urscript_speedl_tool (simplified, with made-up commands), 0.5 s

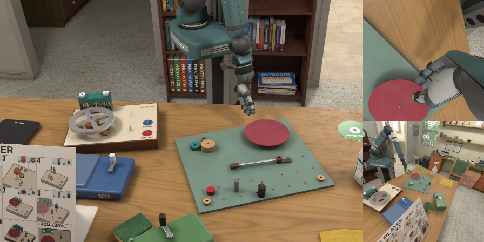R 198 847 1272, 27 52 -81, -10 85 52, 16, tips 15 31 125, 24 62 125, 6 62 125. Base. Camera 924, -4 57 82, 100 6 0

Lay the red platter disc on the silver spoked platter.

speedl(in_tool([0.000, 0.017, 0.008, 0.00, -0.01, -0.01]), a=5)
rq_move(212)
set_thumb([0.000, 0.000, 0.000])
set_index([0.000, 0.000, 0.000])
set_middle([0.000, 0.000, 0.000])
set_base([0.000, 0.000, 0.000])
